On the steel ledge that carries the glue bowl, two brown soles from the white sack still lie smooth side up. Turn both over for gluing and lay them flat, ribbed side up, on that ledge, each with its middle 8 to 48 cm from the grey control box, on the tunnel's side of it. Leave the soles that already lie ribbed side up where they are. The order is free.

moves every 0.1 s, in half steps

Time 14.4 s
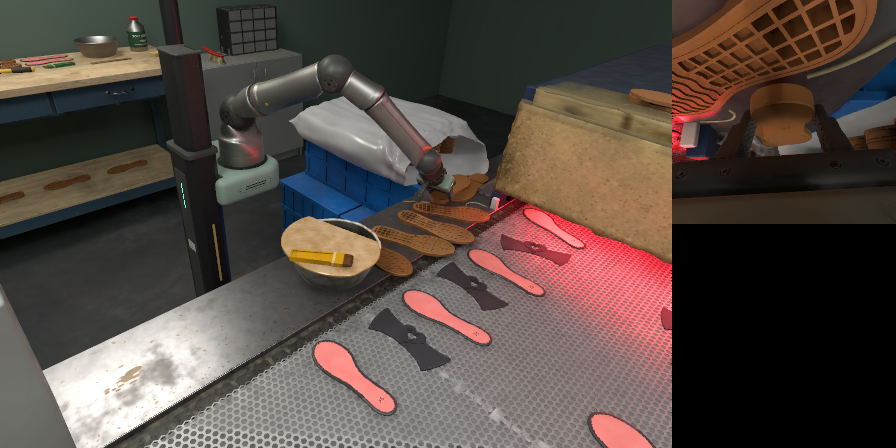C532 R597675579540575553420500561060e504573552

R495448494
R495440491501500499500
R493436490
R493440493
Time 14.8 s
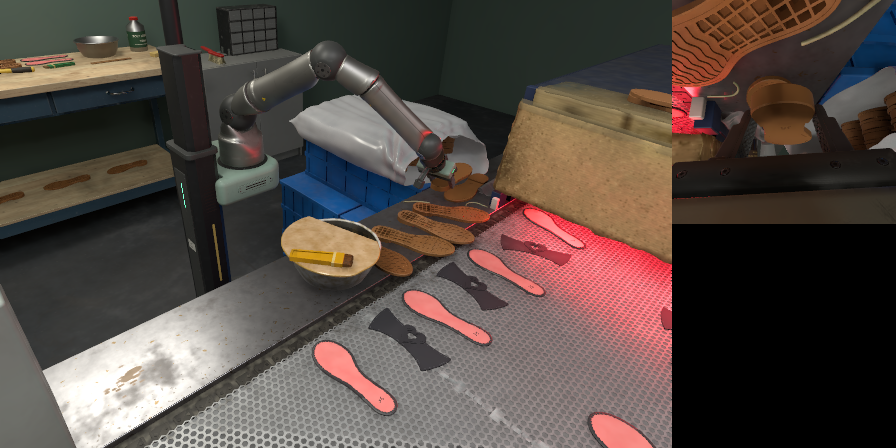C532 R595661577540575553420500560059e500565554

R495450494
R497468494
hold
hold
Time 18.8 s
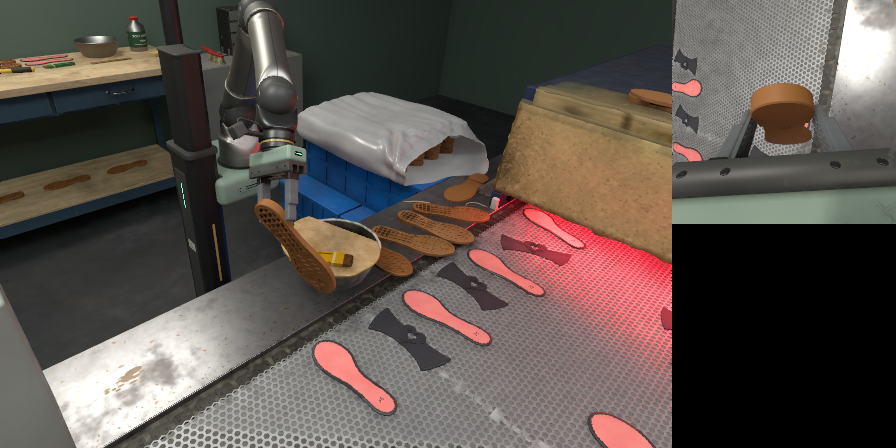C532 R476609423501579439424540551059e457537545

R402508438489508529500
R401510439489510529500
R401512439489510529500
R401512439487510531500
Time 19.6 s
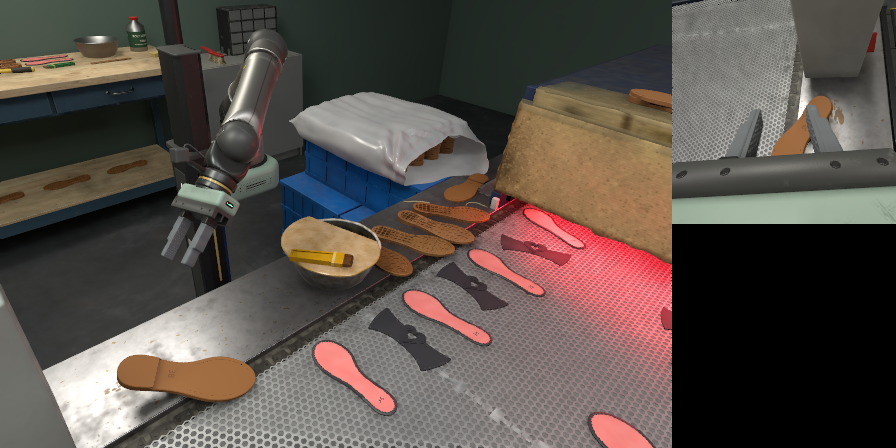C532 R439614400463563432420517558039e463555528

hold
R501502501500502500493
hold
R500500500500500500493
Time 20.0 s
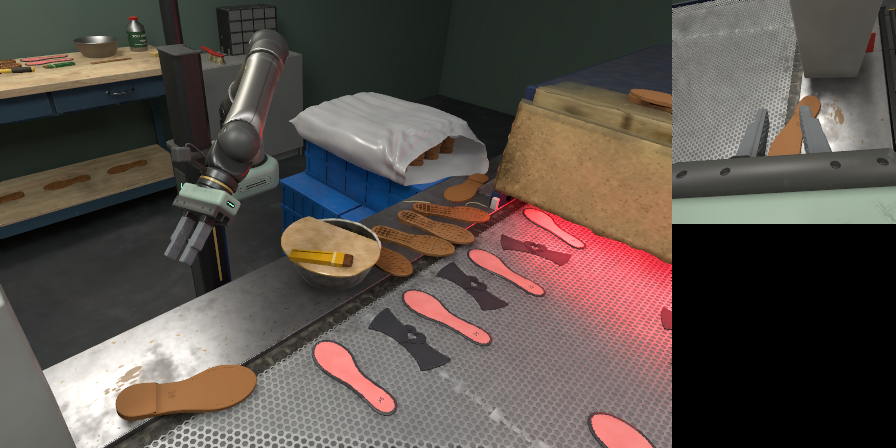C532 R439614400463563432421517559025e464555528

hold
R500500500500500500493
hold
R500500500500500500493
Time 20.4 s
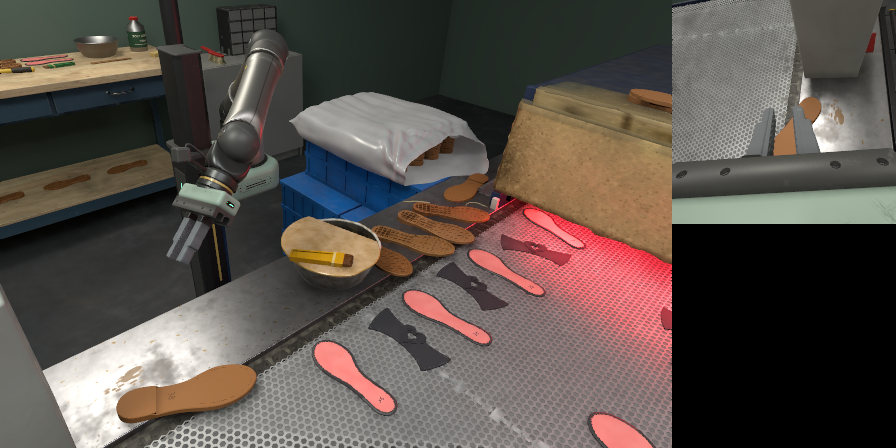C532 R439614400463563432421517559011e464555528

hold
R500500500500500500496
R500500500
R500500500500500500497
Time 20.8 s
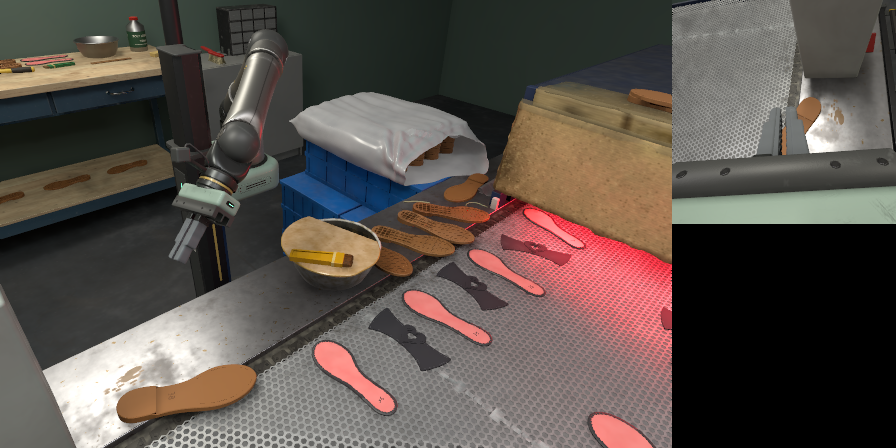C532 R439614400463563432421517559000e464555528

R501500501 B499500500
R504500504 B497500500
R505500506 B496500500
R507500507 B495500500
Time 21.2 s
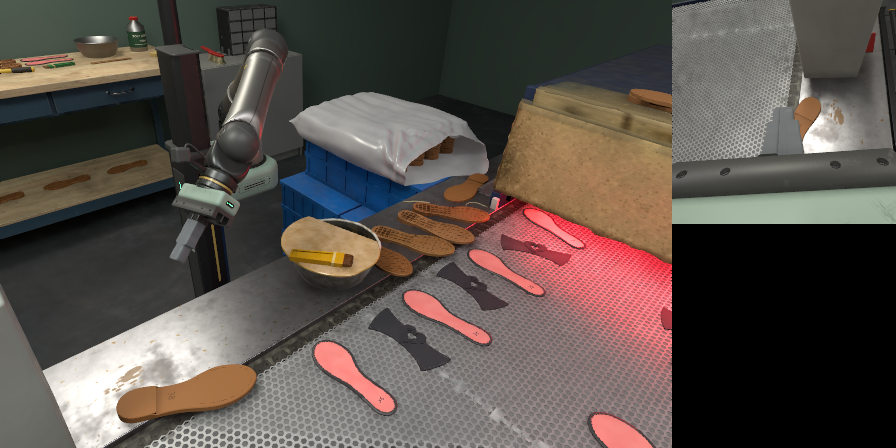C532 R439614400463563432421517559000e464555528

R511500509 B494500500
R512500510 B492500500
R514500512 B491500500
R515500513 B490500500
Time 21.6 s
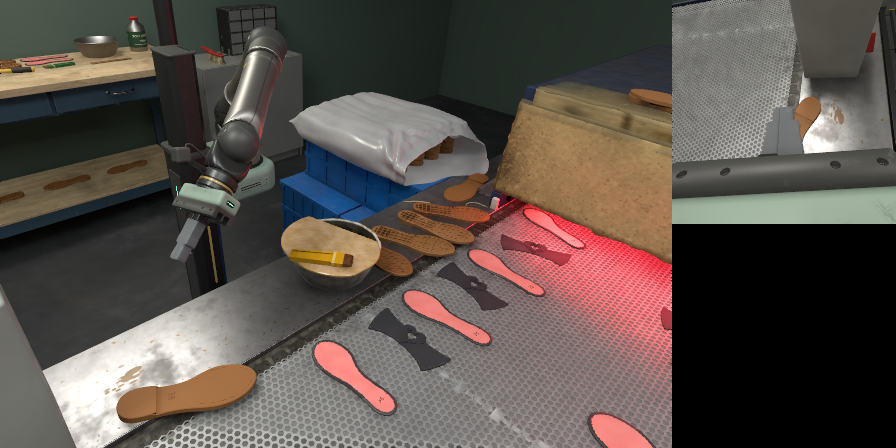C532 R439614400463563432421517559000e463553528

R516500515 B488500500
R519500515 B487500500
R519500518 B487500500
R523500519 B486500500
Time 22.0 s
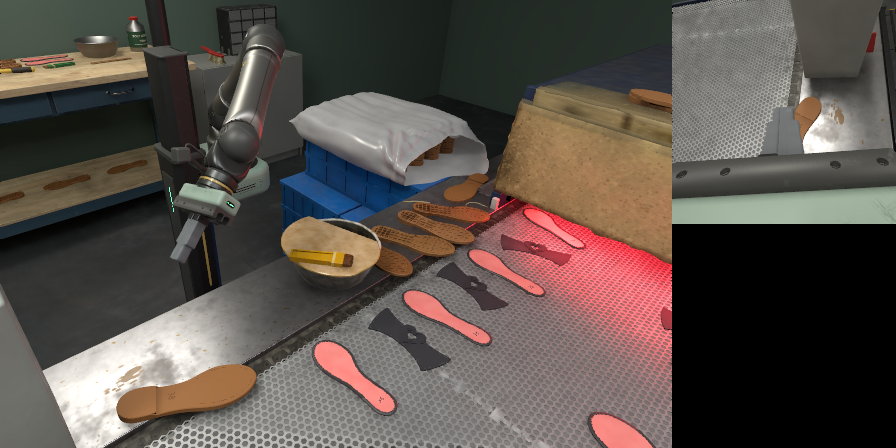C532 R439614400463563432421517559000e462552527

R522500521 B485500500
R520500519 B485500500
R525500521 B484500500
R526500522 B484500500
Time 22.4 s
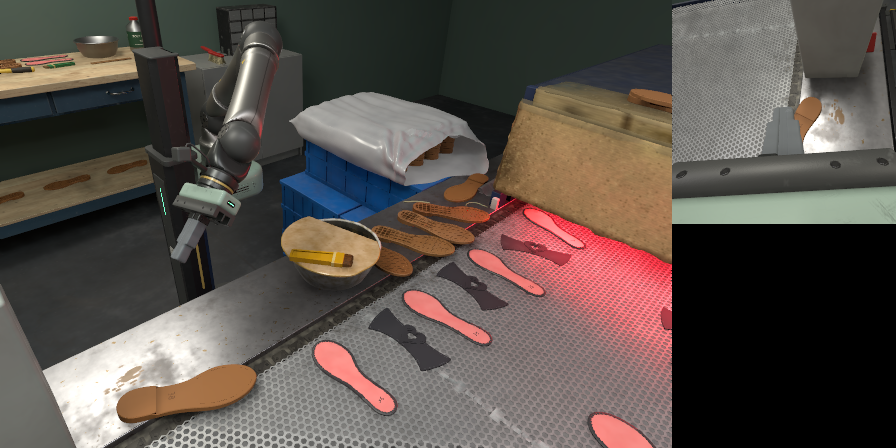C532 R439614400463563432421517559000e460550527

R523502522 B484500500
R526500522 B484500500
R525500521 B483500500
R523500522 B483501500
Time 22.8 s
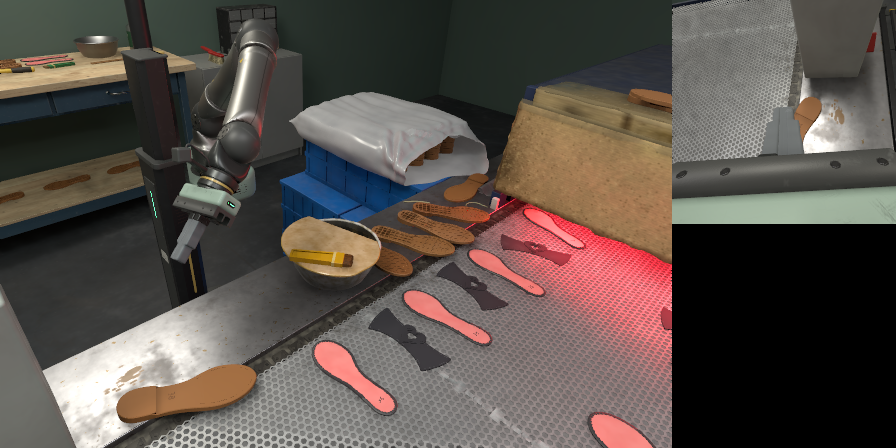C532 R439614400463563432421517559000e459549526

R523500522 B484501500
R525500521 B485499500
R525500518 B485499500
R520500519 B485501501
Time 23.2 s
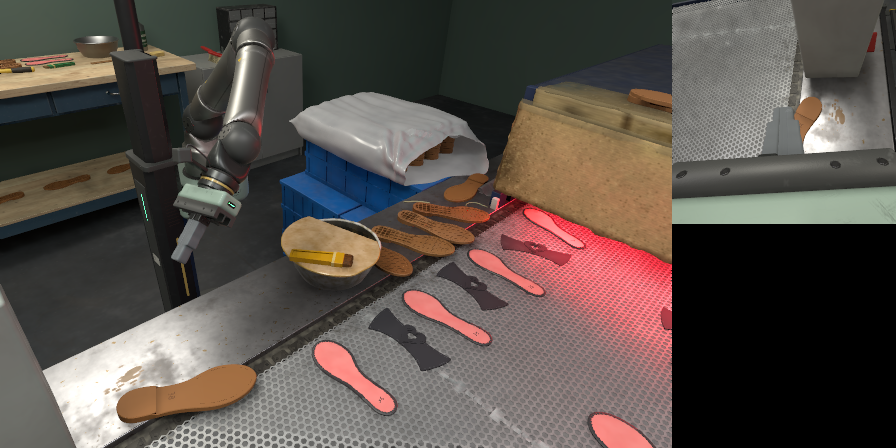C532 R439614400463563432421517559000e456548526

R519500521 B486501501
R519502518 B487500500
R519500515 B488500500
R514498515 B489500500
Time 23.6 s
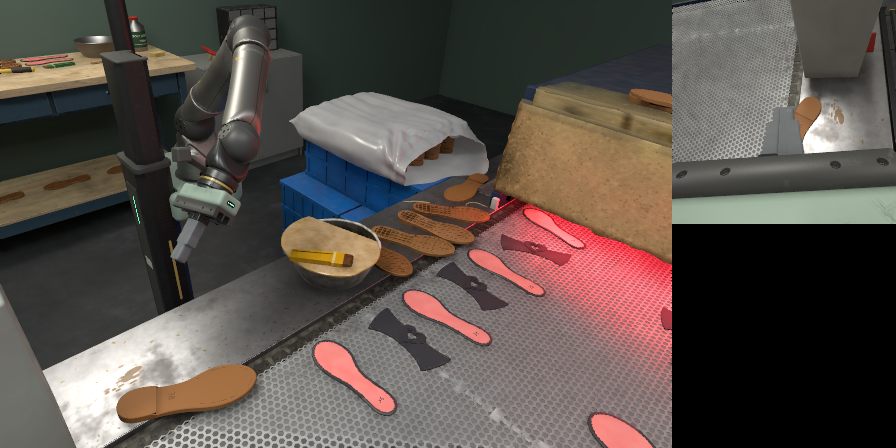C532 R439614400463563432421517559000e454547526

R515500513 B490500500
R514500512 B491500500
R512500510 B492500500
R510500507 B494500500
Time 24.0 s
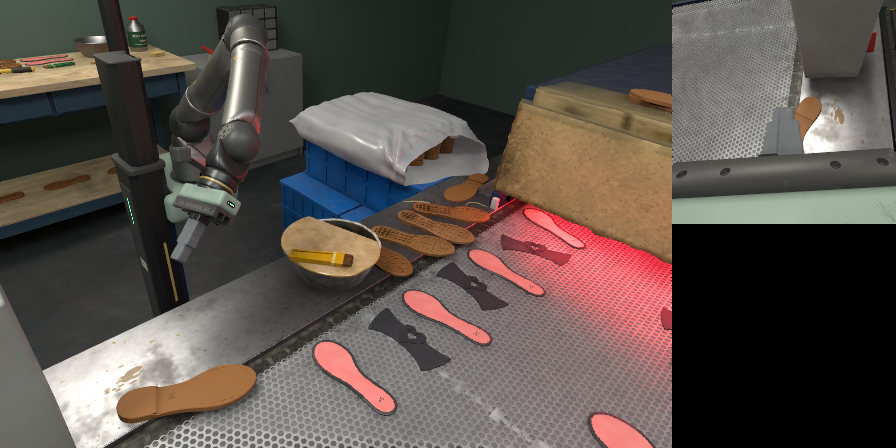C532 R439614400463563432421517558000e453547525

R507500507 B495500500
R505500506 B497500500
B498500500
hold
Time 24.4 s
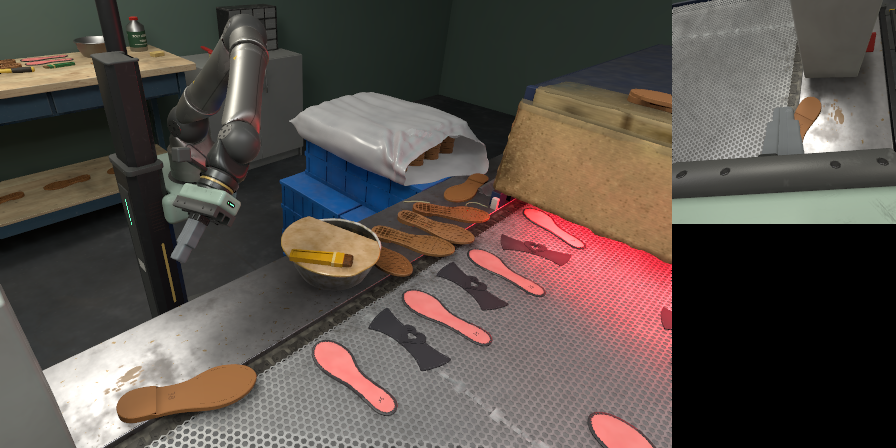C532 R439614400463563432421517559000e452547525

hold
hold
R503502500500500500528
R510516499503504500500
R521534497506510497540
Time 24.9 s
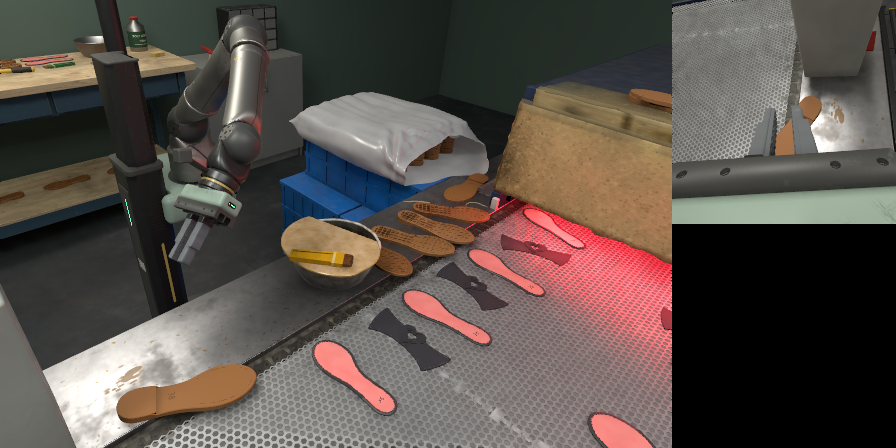C532 R440615400462563433421517560028e453548524

R533554494509516498517
R543568493510520496528
R553580492511522498500
R557588491514524498522
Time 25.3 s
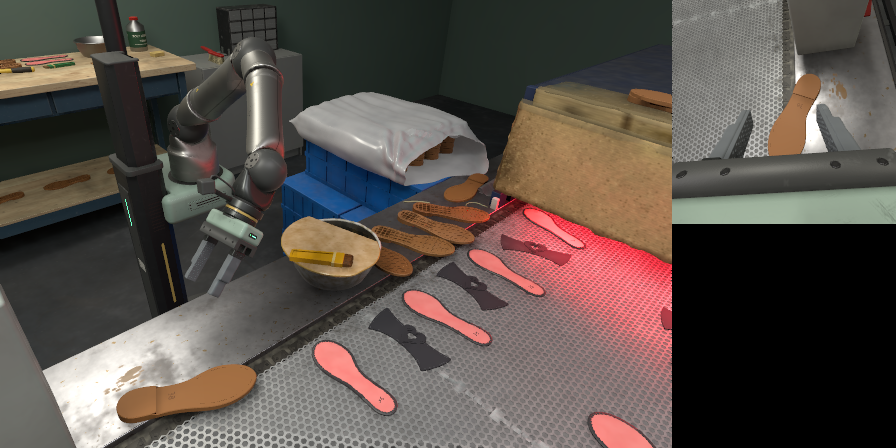C532 R449629399455569444431513571068e459560516

R560592491514526498500
R557592491514526498516
R546590491513524499500
R530588489510520499504
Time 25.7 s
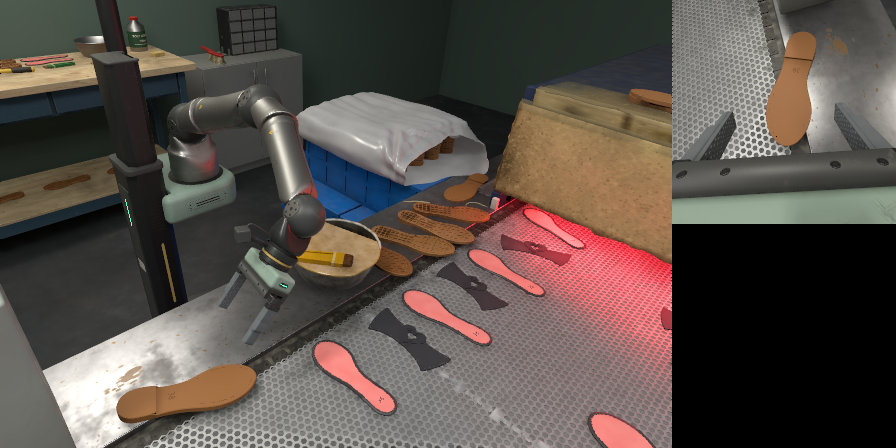C532 R461649397446575461447505584106e462584502

R508582488510516499500
R488570487507512499500
R481554488504508499500
R483538491503504500500
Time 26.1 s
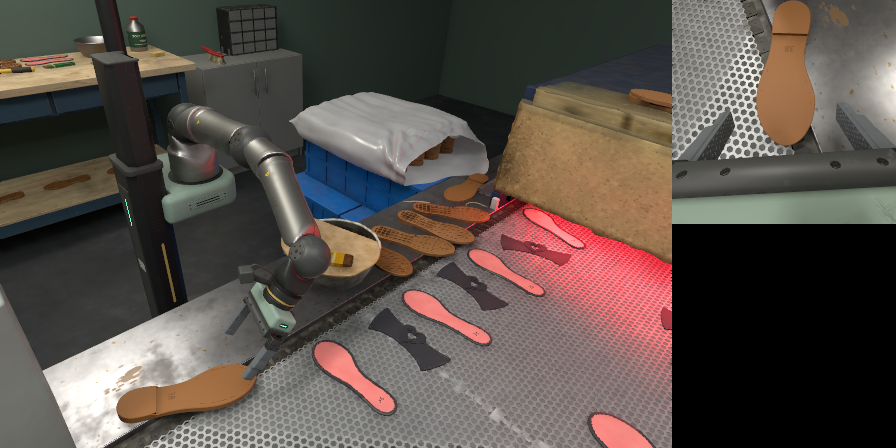C532 R460665394443577471456501590110e457602492

R489520494
hold
hold
hold
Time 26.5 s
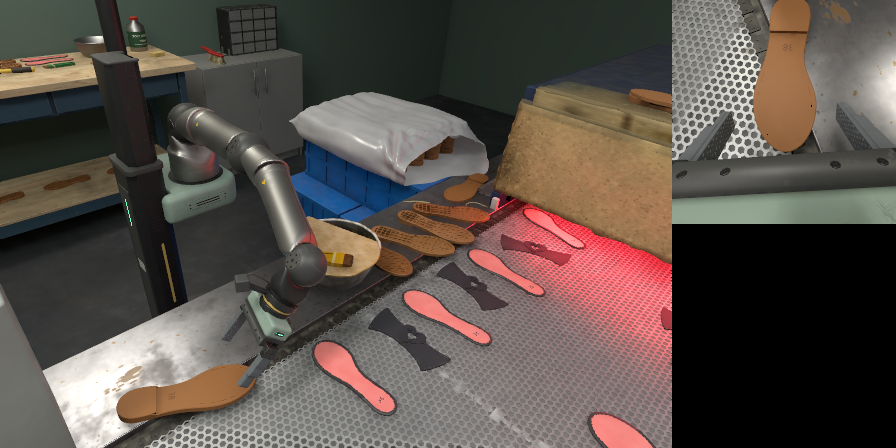C532 R459668394442577472456500590110e456604491

hold
hold
R501500501
hold
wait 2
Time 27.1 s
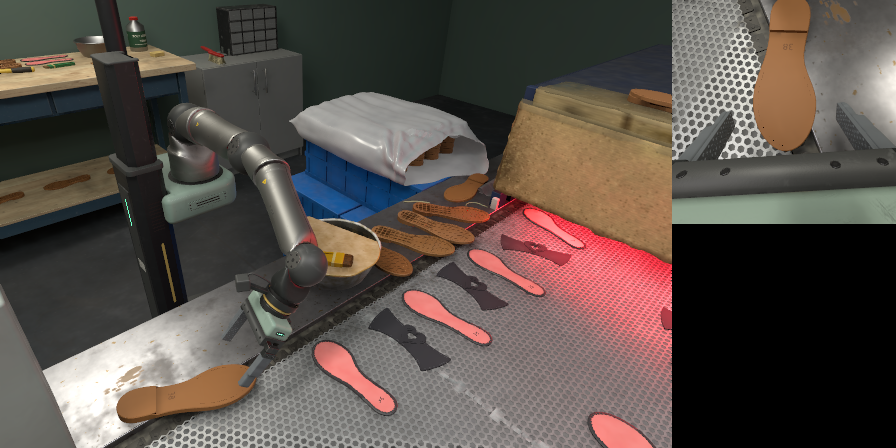C532 R459668394442577472456500590110e456604491

R494510497
R488524492
R479536489500498500500
R476542489
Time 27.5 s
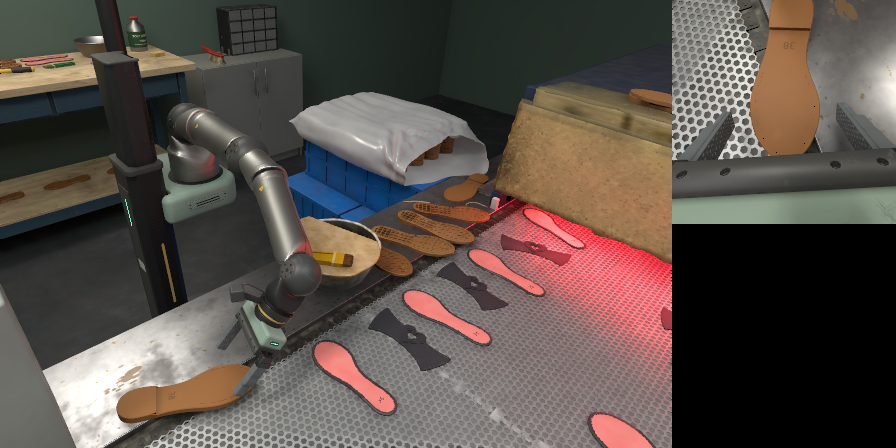C532 R456674392443577471455500589110e455606490

R478542491
R481538491
R485528492
R492518494
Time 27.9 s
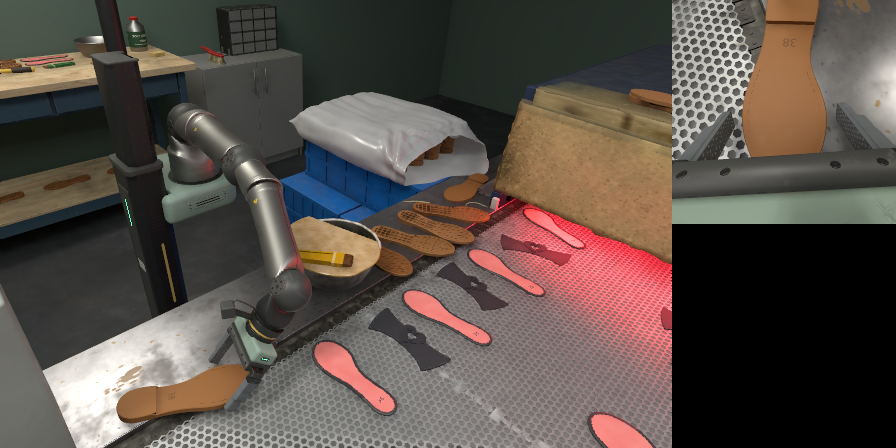C532 R452681390443577471455500589110e453611488

R496510498
hold
R499504499500500500493
hold
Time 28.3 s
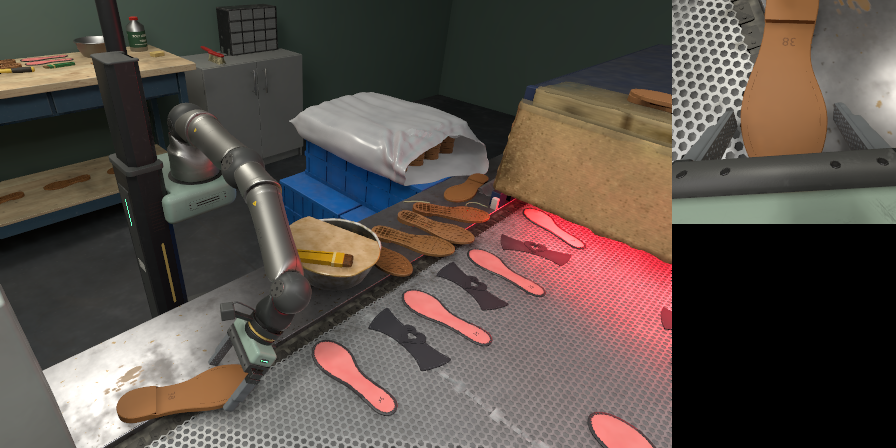C532 R452681390442577472455499589103e452612488

R499502499499498499493
hold
R500502497500500500493
hold
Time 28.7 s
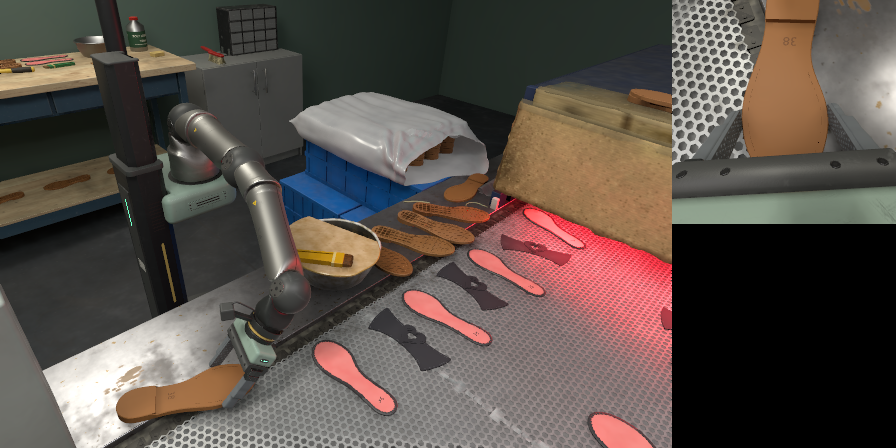C532 R452681390442577472455499589091e452612488

R500502497499500499493
hold
hold
R500502500500500500493
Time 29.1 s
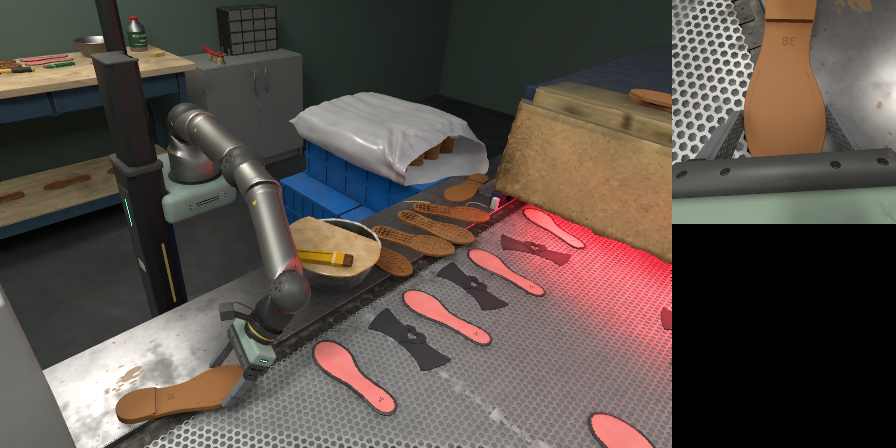C532 R452681390443577471455500589086e452612488

hold
hold
R501496499
R503484500499500499493
R506464503
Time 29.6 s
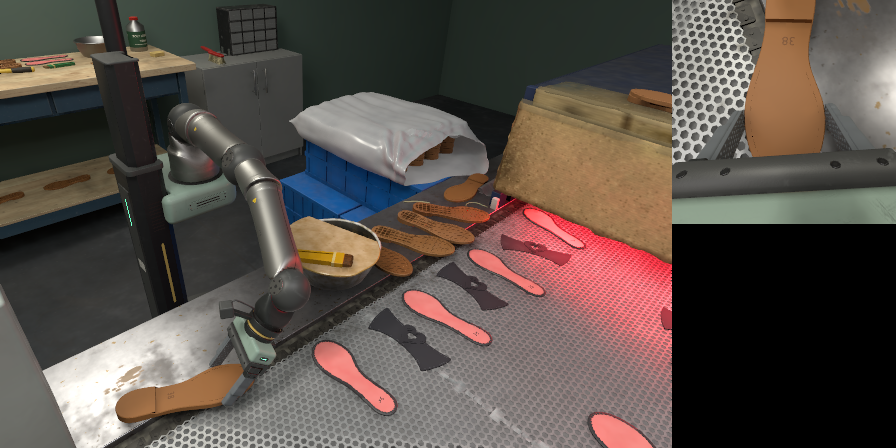C532 R452679390443577471455500589085e452610488

R510448505499500501500
R511440503
R510434505
R508438506
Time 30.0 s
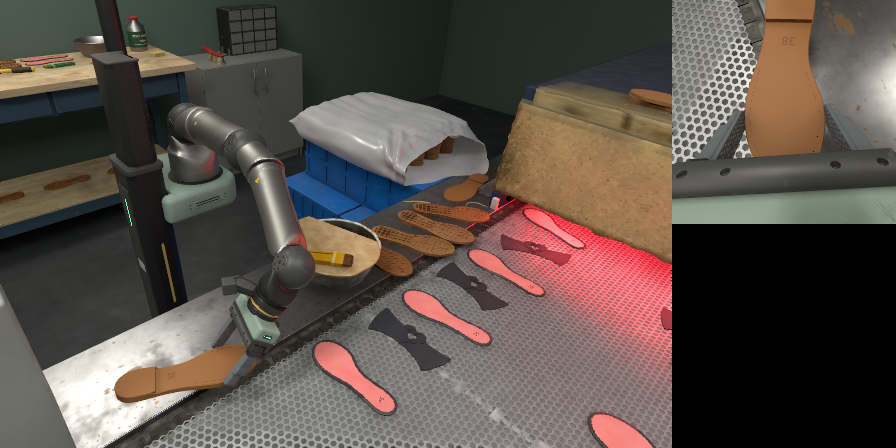C532 R454666391443577471455501589084e454602490

R507450505
R504468502
hold
hold
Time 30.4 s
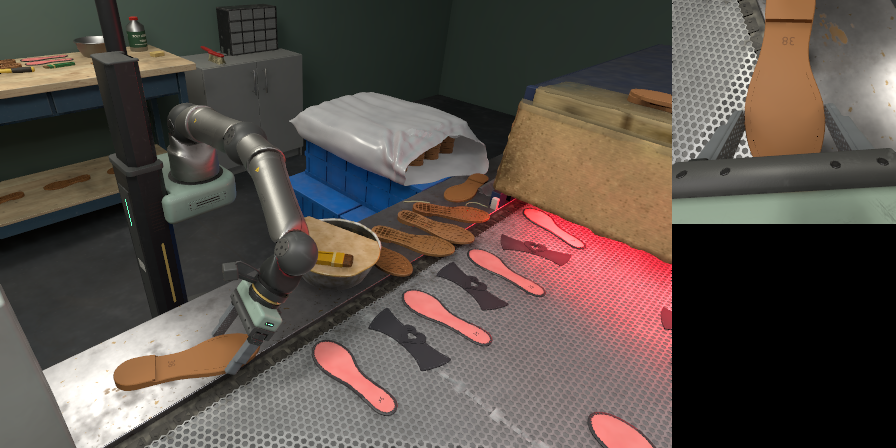C532 R455660392443577471455500589084e454598491

hold
hold
R499492501496504501500
R494486503490510498500
R491478502486514497500
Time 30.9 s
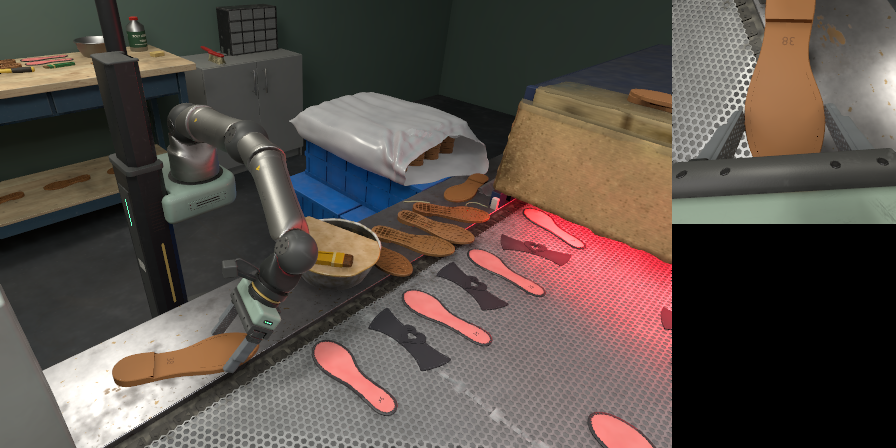C532 R454659392442576470458504591084e455596492

R487472501483518496500
R486468502478524496500
R486466502476526495500
R486464502475524493500e516478521
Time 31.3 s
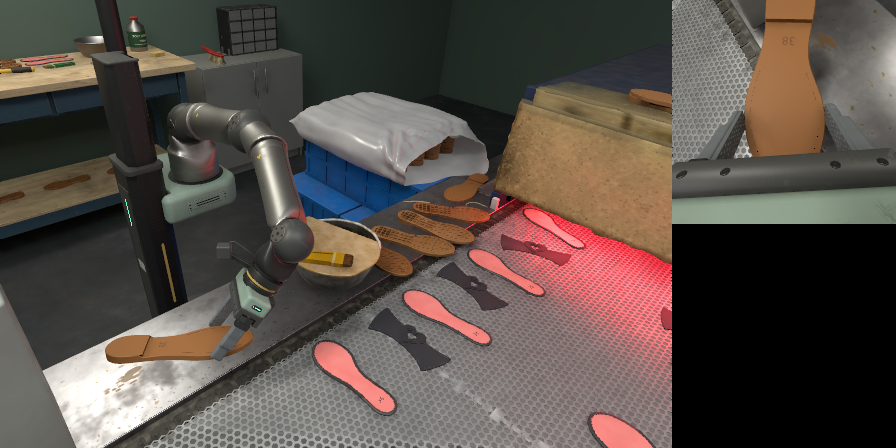C532 R452652392440574469475520595084e457591494

R483464502473526495500
R483466502473526495500
R483470502473524495500
R484472504475524493500
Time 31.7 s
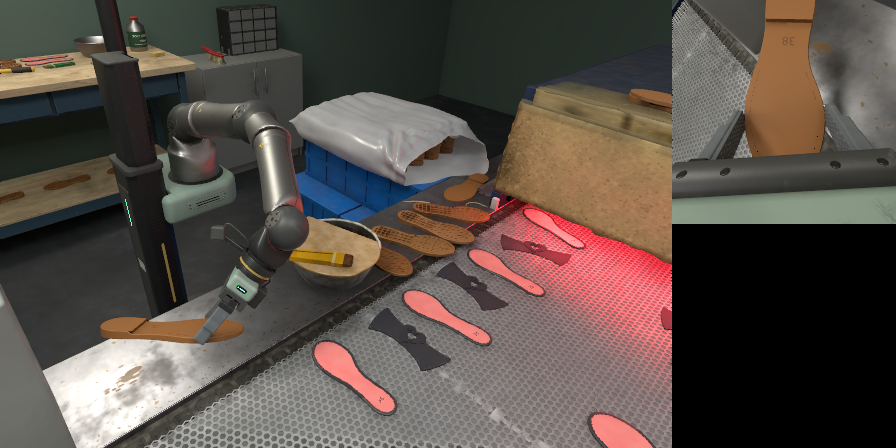C532 R448645393438570466494540592084e459587498

R486476502473524492500
R482480501472524493500
R484482504473524495500
R484486504473524492500
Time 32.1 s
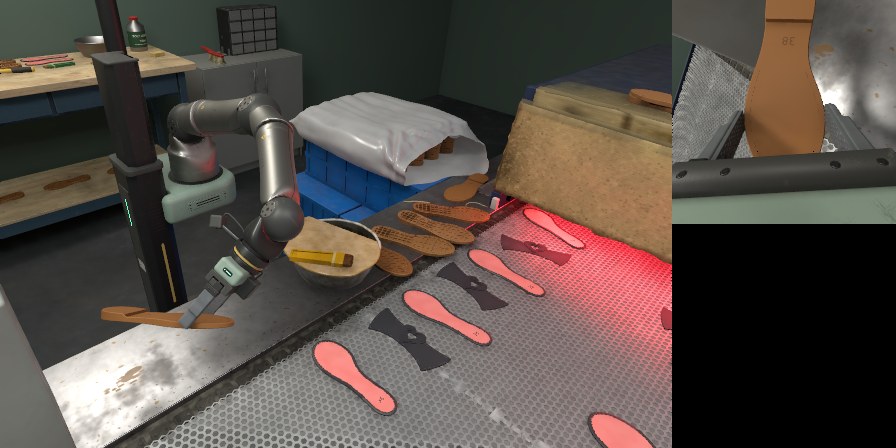C532 R444641393436567463514557581084e462585501

R483490502473524492500
R484490504473522492500
R486492502472522493500
R483490502472524493500
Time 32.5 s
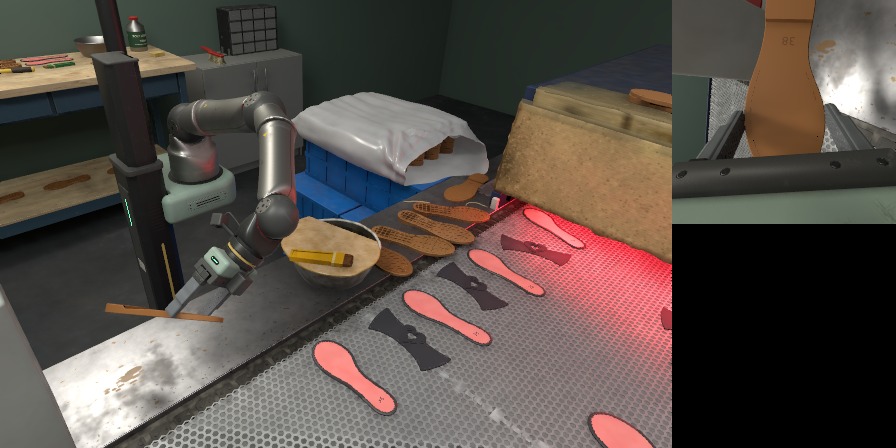C532 R441639394433564461531571563084e464584504

R483492502472522490500
R483492502472520490500
R484490504472522490500
R484492504472522490500
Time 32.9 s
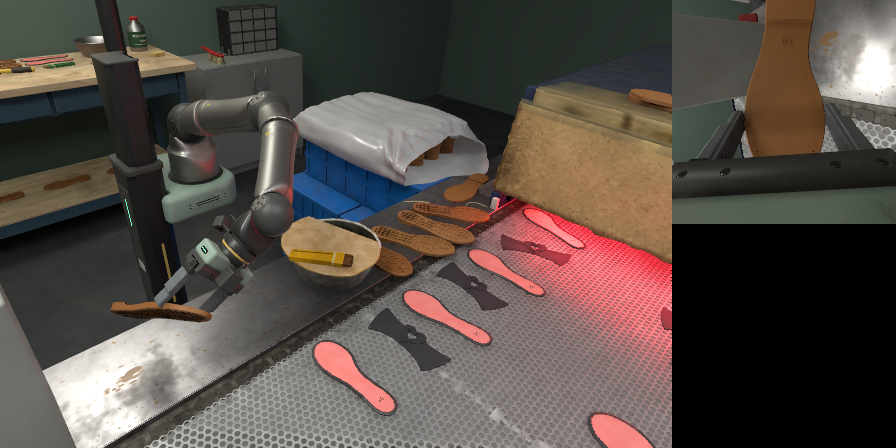C532 R437637394432561459546579540084e467585506

R483492502471520492500
R486492502471520492500
R484492504472520490500
R483490502472520490500
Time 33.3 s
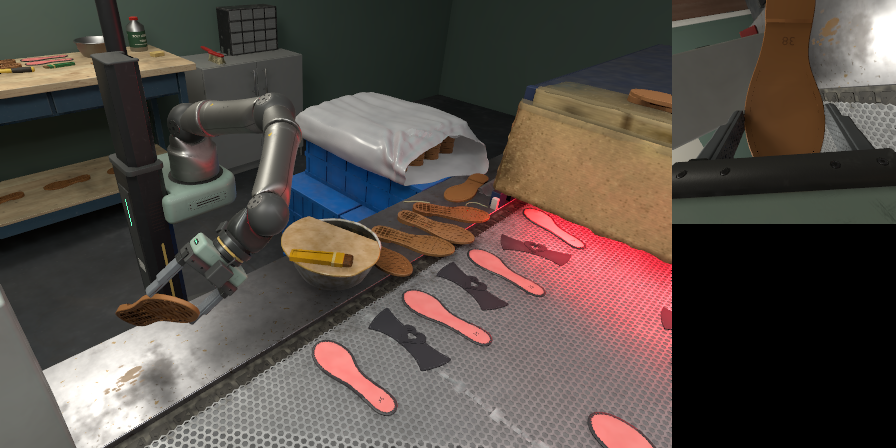C532 R433635395430557457557581514084e469586509

R484490504471520489500
R484492504469520490500
R483492502469518490500
R486492502471518489500
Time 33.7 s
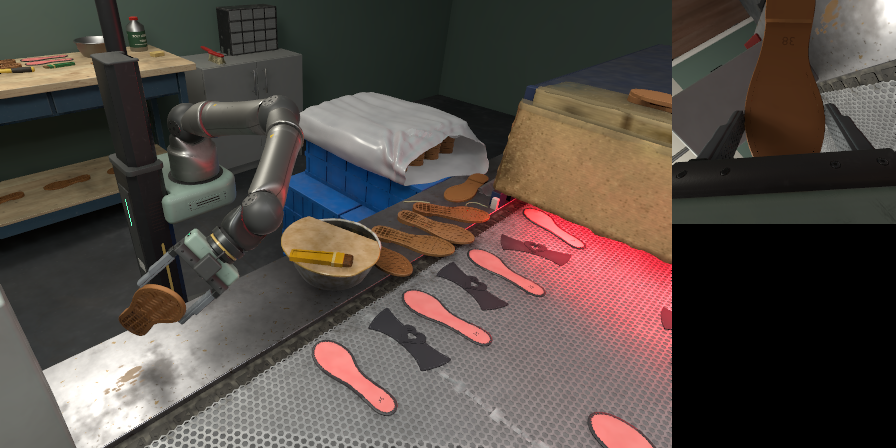C532 R430634395428553455564576486084e472589511

R484490504471518489500e512518508
R483492502471518489500e512522508
R483492502471518489500
R484490504469516490500
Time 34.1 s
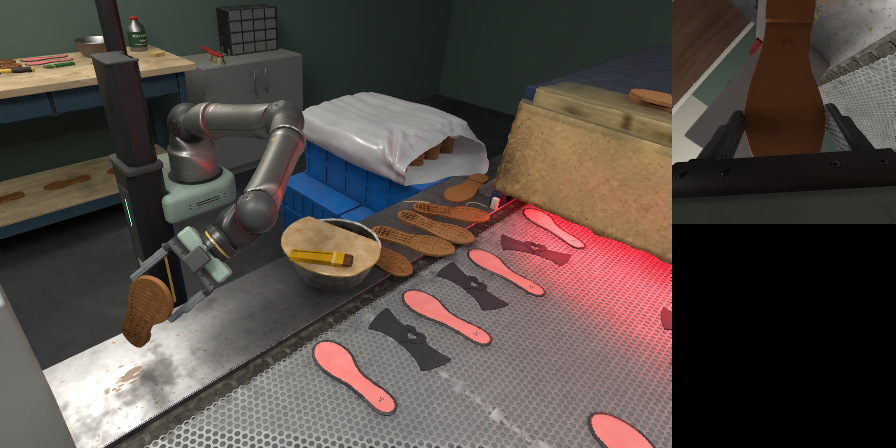C532 R426632396426549453567563461084e474592513

R484492504469516490500
R484492504469516487500
R483492502469516487500
R484490504469516487500
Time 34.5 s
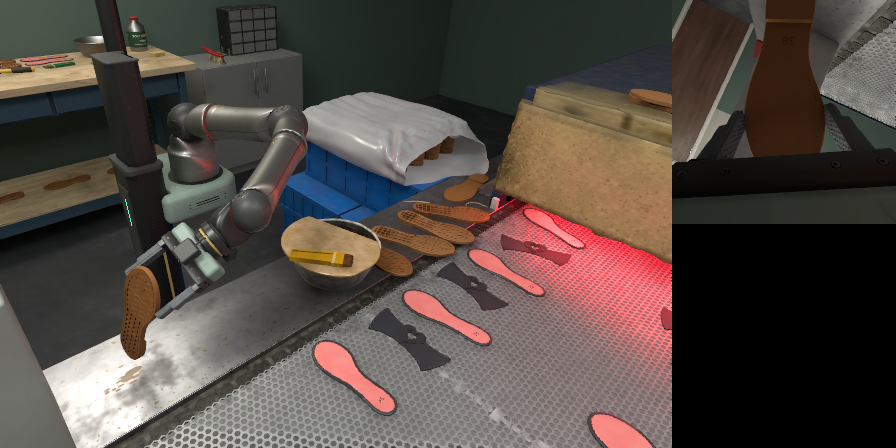C532 R423630396425545451566545440084e476596515

R486492502469516487500
R483492502469516487500
R483492502469514487500
R484492504471512489500
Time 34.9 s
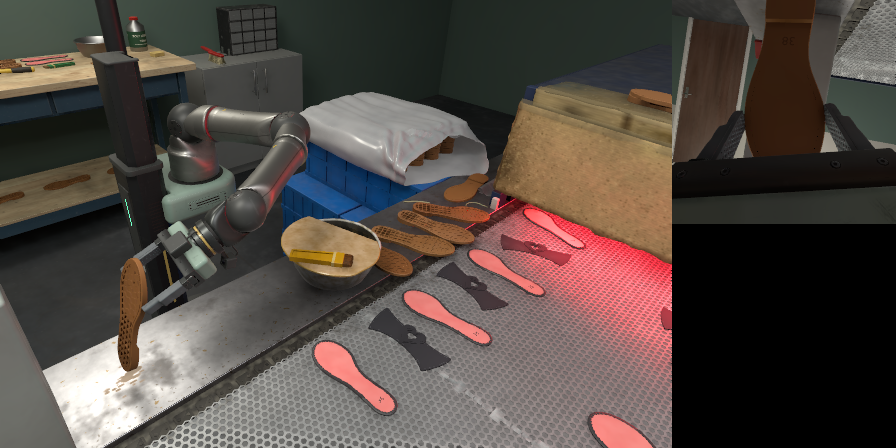C532 R419628397424541450561522424084e478600515

R486492502472512490500
R486498499478510491500
R485506495483508494500
R479516486489504497500
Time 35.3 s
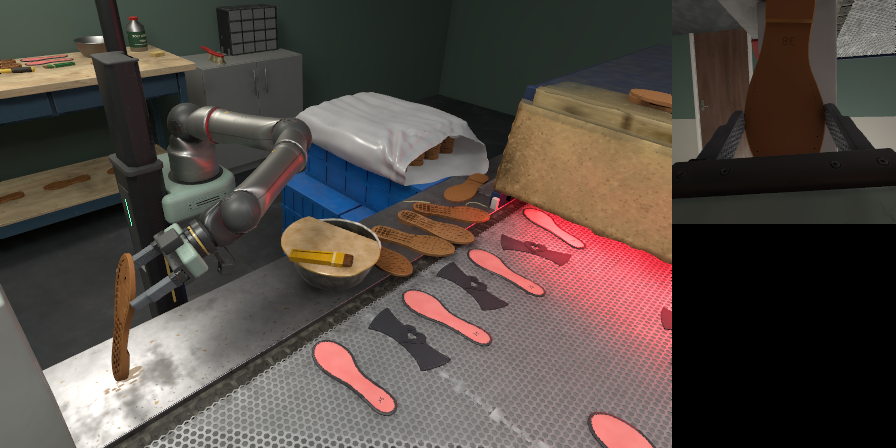C532 R416628397423538449556503417084e478604515

R477528481493502498500
R482534484
R496534493499500499500
R514532506500500497500
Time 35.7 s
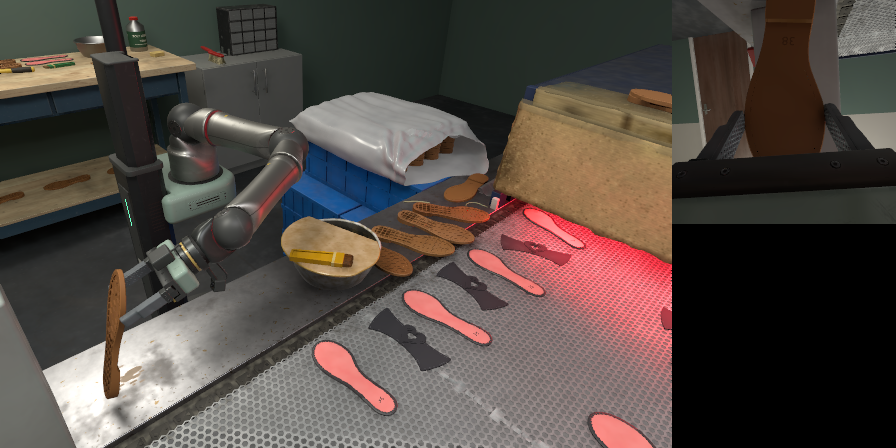C532 R413635393423537449555500417084e476609512

R530530521503500497500
R550530533505500493500e521506532
R562532541508500488500e523494536
R566542542511500485500
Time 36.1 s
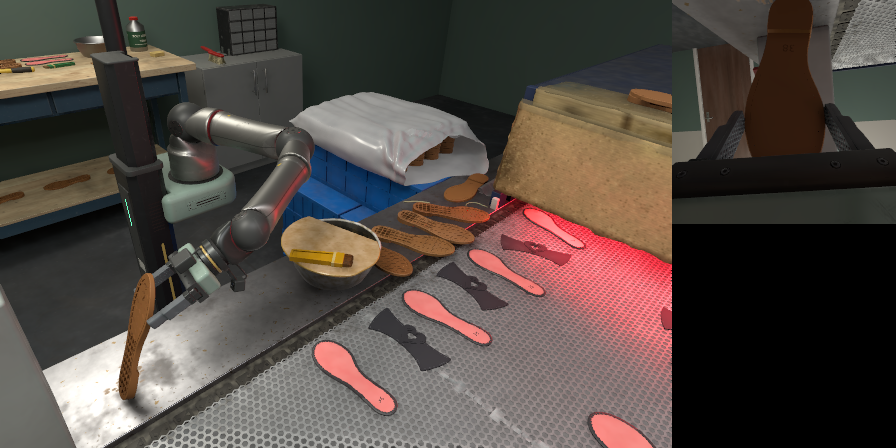C532 R422641400425542450555500417085e481610518

R565550544514500482500
R560556542514500479500
R558562539514500479500
R554568535514500479500
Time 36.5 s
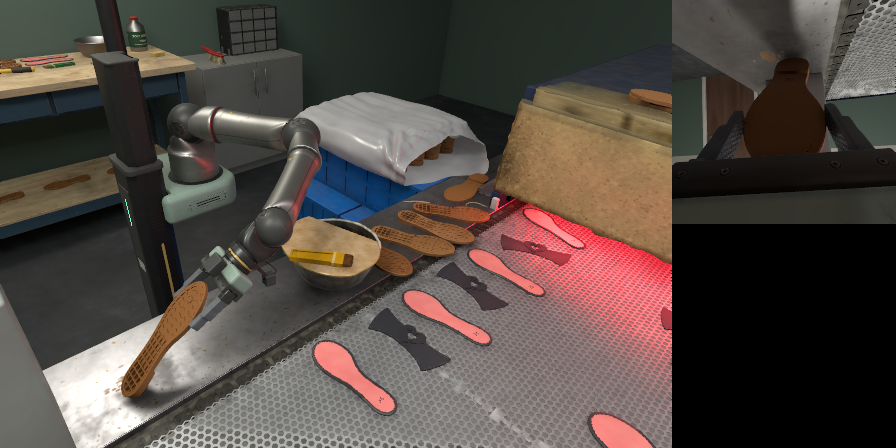C532 R436653409431556454555500417084e484606525

R548572532515500478500
R541576527515500478500
R536580524514500479500
R526576517512500484500
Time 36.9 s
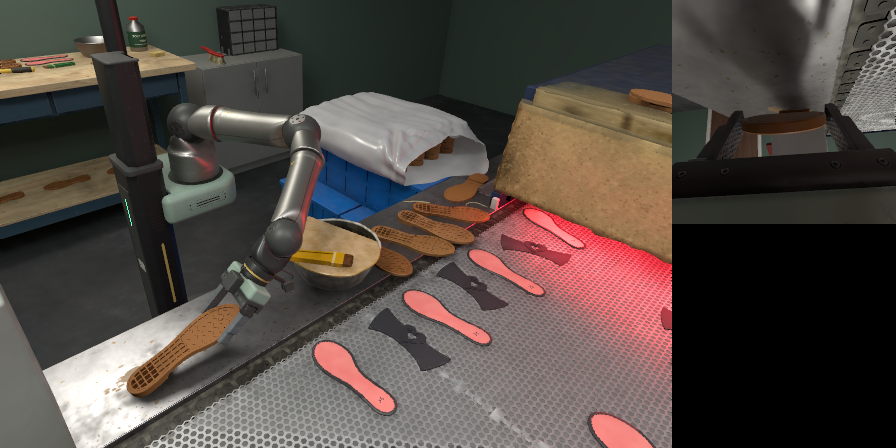C532 R445670415441570461555500417084e484605526

R516566512509500489500e496514490
R510550507506500492500e499518496
R507534505e499512496
R503518500e499508496
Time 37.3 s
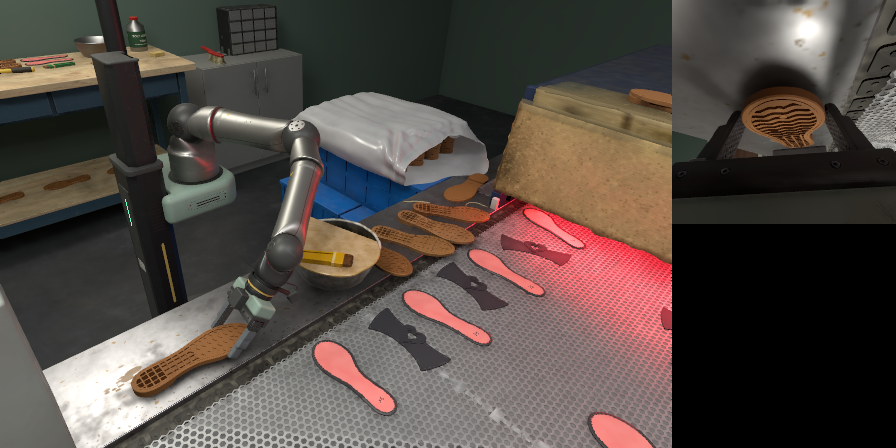C532 R448681417445575464555500417085e483608524

R501506499501500499519
hold
hold
hold
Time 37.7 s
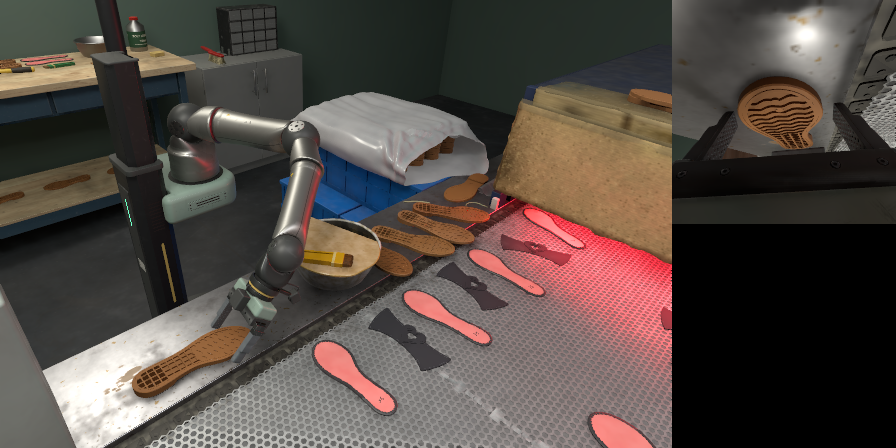C532 R448681417445575463556500417103e483608524

hold
hold
R497492503
R498476504
R500450503
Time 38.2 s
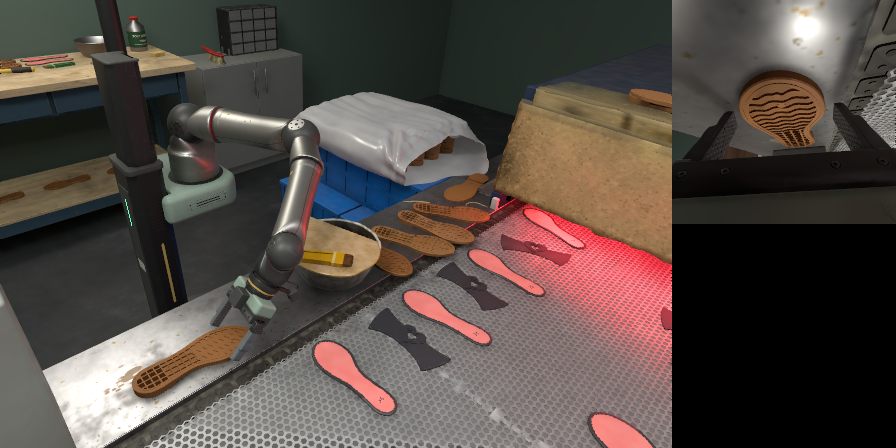C532 R448679417445576464555500417104e483606524

R503434503
R504418504
R504406504500500500503
R504398504
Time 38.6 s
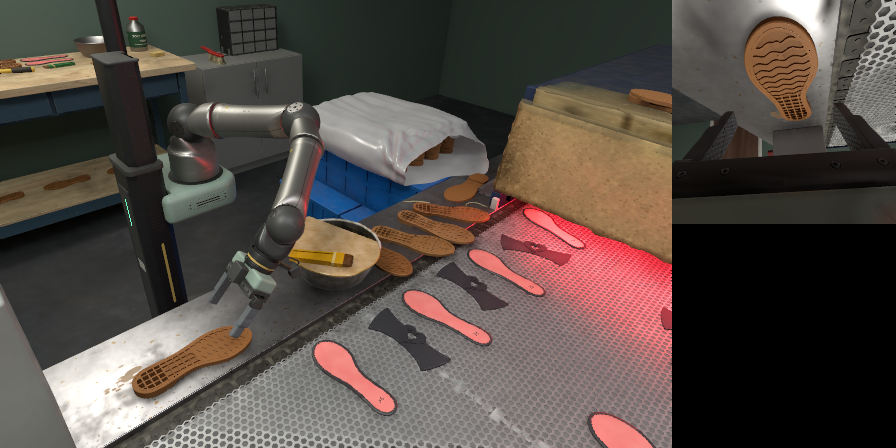C532 R449661418446576464555500417106e483595527

R504396504
R504398504
R506404503499500501503e494462514
R506420503
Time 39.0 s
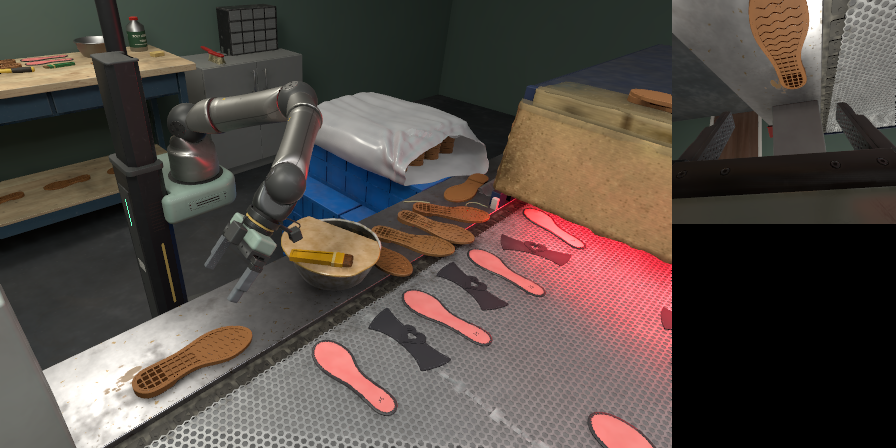C532 R450639419446576463556500417110e481584530

R503434503
R501450501
R503466500
R501482501
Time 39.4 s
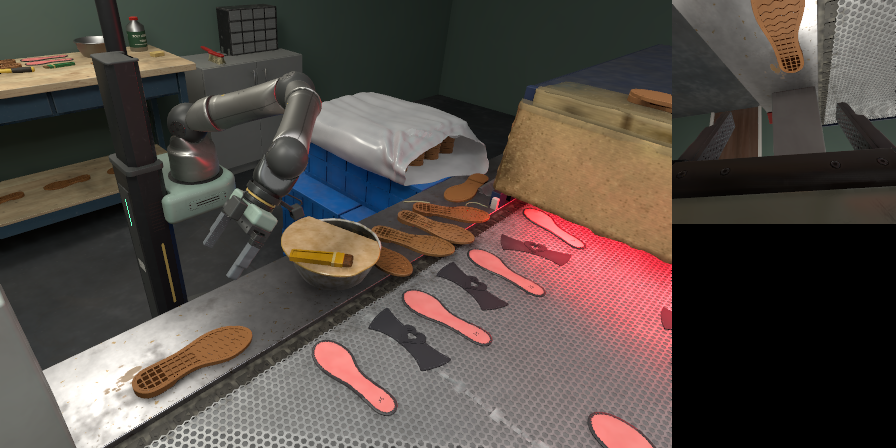C532 R451628419446575463556500417110e480579531

hold
R500502500
hold
hold
